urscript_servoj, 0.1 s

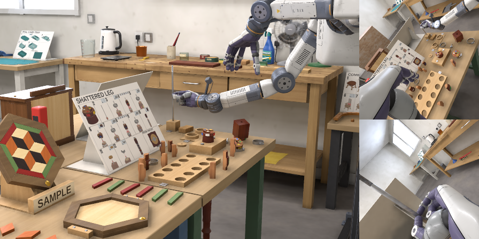R joints 27 7 -9 47 72 33 33, 751 -326 151, 98 18 0, 18 -98 0, 0, tips 18 36 106, 19 53 108, 7 43 67, -10 40 59, -21 39 54. L joints 41 98 -39 125 111 -54 -27, 400 330 369, 0 0 -100, -62 78 0, 96, tips 15 12 123, 21 -106 124, 4 -106 125, -12 -107 122, -28 -104 102. Torso joints 816. Base. Camera 386 1975 587, 14 -96 -23, -99 -14 0
servoj([0.4689, 0.1214, -0.1573, 0.8188, 1.2605, 0.5793, 0.5717]) # right
rq_move(255) # right
set_thumb([0.018, 0.036, 0.106]) # right
set_index([0.019, 0.053, 0.108]) # right
set_middle([0.007, 0.043, 0.067]) # right
set_ring([-0.010, 0.040, 0.059]) # right
set_little([-0.021, 0.039, 0.054]) # right
servoj([0.7077, 1.7097, -0.6886, 2.1875, 1.9443, -0.9354, -0.4692]) # left
rq_move(0) # left
set_thumb([0.015, 0.012, 0.123]) # left
set_index([0.021, -0.106, 0.124]) # left
set_middle([0.004, -0.106, 0.125]) # left
set_ring([-0.012, -0.107, 0.122]) # left
set_little([-0.028, -0.104, 0.102]) # left
set_torso([0.816])
set_base([0.000, 0.000, 0.0000])

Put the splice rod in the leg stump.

servoj([0.4493, 0.1114, -0.1193, 0.8834, 1.2881, 0.5483, 0.4998]) # right
rq_move(254) # right
set_thumb([0.019, 0.041, 0.103]) # right
set_index([0.020, 0.048, 0.105]) # right
set_middle([0.007, 0.043, 0.064]) # right
set_ring([-0.010, 0.040, 0.058]) # right
set_little([-0.021, 0.040, 0.052]) # right
servoj([0.7080, 1.7131, -0.6903, 2.1887, 1.9470, -0.9327, -0.4717]) # left
set_base([0.000, 0.000, -0.0004])
